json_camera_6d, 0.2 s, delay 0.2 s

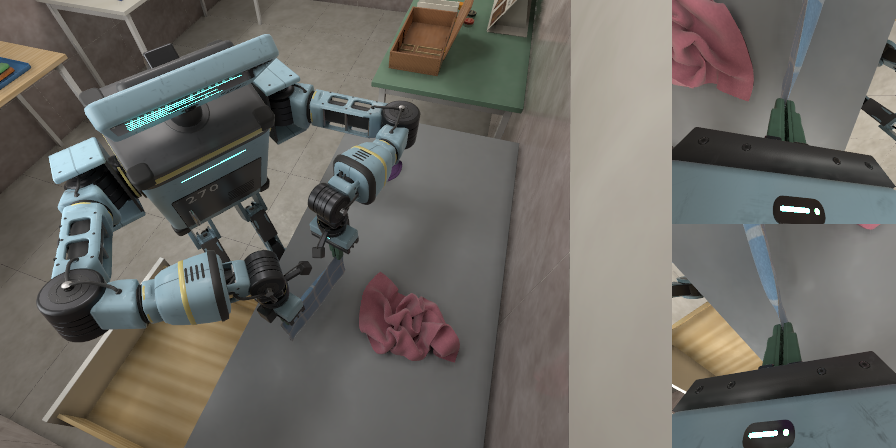R -117 222 851, 10 61 79, 81 41 -42, 2. L 4 78 946, 9 59 80, -81 -42 40, 2. Base. Camera 1792, -4 -57 -82
{"right": {"position": [-0.117, 0.222, 0.851], "rotation": [0.577, -0.682, 0.449, 0.810, 0.410, -0.419], "gripper": 0.002}, "left": {"position": [0.004, 0.078, 0.946], "rotation": [-0.572, 0.689, -0.444, -0.815, -0.416, 0.404], "gripper": 0.002}, "base": [0.000, 0.000, 0.000]}

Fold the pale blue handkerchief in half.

{"right": {"position": [-0.116, 0.222, 0.851], "rotation": [0.577, -0.681, 0.451, 0.811, 0.410, -0.418], "gripper": 0.003}, "left": {"position": [0.005, 0.078, 0.947], "rotation": [-0.571, 0.689, -0.446, -0.816, -0.415, 0.403], "gripper": 0.003}, "base": [0.000, 0.000, 0.000]}
